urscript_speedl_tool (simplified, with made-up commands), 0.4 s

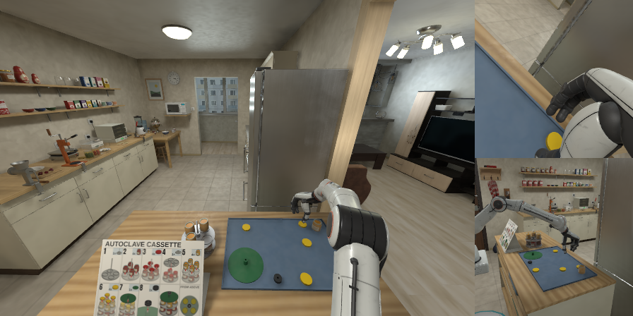R 373 669 755, -1 100 0, -23 0 97, 59, tips 21 27 176, 34 107 178, 9 107 178, -14 57 94, -31 55 84. Base. Camera 819, 0 37 93, 100 0 0

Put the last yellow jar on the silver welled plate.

speedl(in_tool([-0.235, 0.003, 0.041, 0.02, 0.00, 0.62]), a=5)
rq_move(146)
set_thumb([0.000, 0.000, 0.000])
set_index([0.000, 0.000, 0.000])
set_middle([0.000, 0.000, 0.000])
set_ring([0.000, 0.000, 0.000])
set_little([0.000, 0.000, 0.000])
set_base([0.000, 0.000, 0.000])
